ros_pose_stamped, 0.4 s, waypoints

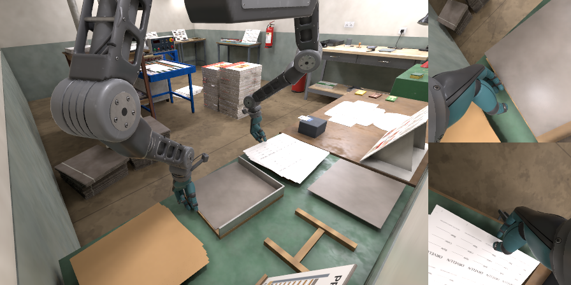R 188 -350 858, -82 4 -57, 56 -12 -82, 6, tips 15 32 124, 15 61 126, 6 44 74, -10 40 66. L 56 206 862, -53 5 -84, -84 7 54, 34, tips 15 -23 124, 24 -71 125, 6 -72 126, -10 -40 66. Base. Camera -438 484 1465, 67 -53 -51, -64 -77 -4
right_pose: {position: {x: 0.1878, y: -0.3497, z: 0.8578}, orientation: {x: -0.670, y: -0.581, z: 0.336, w: 0.318}}
right_gripper: {position: 0.0055}
right_thumb: {thumb_x: 0.0149, thumb_y: 0.0321, thumb_z: 0.1240}
right_index: {index_x: 0.0154, index_y: 0.0613, index_z: 0.1258}
right_middle: {middle_x: 0.0061, middle_y: 0.0440, middle_z: 0.0738}
right_ring: {ring_x: -0.0102, ring_y: 0.0402, ring_z: 0.0659}
left_pose: {position: {x: 0.0559, y: 0.2059, z: 0.8624}, orientation: {x: 0.650, y: -0.707, z: -0.207, w: 0.188}}
left_gripper: {position: 0.0338}
left_thumb: {thumb_x: 0.0151, thumb_y: -0.0226, thumb_z: 0.1244}
left_index: {index_x: 0.0235, index_y: -0.0710, index_z: 0.1254}
left_middle: {middle_x: 0.0060, middle_y: -0.0718, middle_z: 0.1256}
left_ring: {ring_x: -0.0100, ring_y: -0.0404, ring_z: 0.0662}
base: {forward: 0.0000, left: 0.0000, turn_left: 0.000}

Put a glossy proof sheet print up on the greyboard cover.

right_pose: {position: {x: 0.1877, y: -0.3487, z: 0.8578}, orientation: {x: -0.667, y: -0.582, z: 0.339, w: 0.318}}
right_gripper: {position: 0.0059}
right_thumb: {thumb_x: 0.0151, thumb_y: 0.0321, thumb_z: 0.1239}
right_index: {index_x: 0.0152, index_y: 0.0612, index_z: 0.1258}
right_middle: {middle_x: 0.0060, middle_y: 0.0439, middle_z: 0.0736}
right_ring: {ring_x: -0.0103, ring_y: 0.0404, ring_z: 0.0656}
left_pose: {position: {x: 0.0550, y: 0.1989, z: 0.8636}, orientation: {x: 0.650, y: -0.707, z: -0.208, w: 0.189}}
left_gripper: {position: 0.0347}
left_thumb: {thumb_x: 0.0151, thumb_y: -0.0224, thumb_z: 0.1246}
left_index: {index_x: 0.0238, index_y: -0.0719, index_z: 0.1256}
